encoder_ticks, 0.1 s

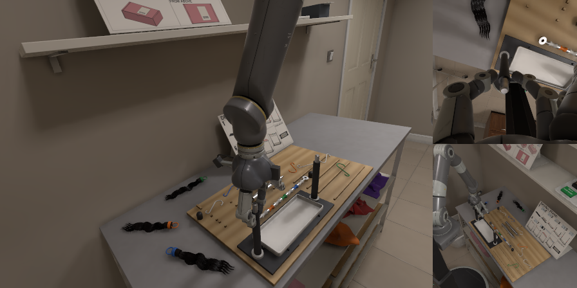R joints -29 44 -15 119 24 24 76, 493 124 175, 0 0 -100, -4 -100 0, 27, tips 0 -26 176, 30 123 158, 0 23 178, -30 121 160. Torso joints 989. Base. Camera 314 541 588, 49 -76 -42, -86 -49 -12
1713,2547,1877,3404,2321,2321,2918,27,0,-26,176,30,123,158,0,23,178,-30,121,160,989,0,0,2048

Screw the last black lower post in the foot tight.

1768,2539,1938,3405,2213,2302,2728,27,0,-27,176,30,125,157,0,23,178,-30,125,156,989,0,0,2048
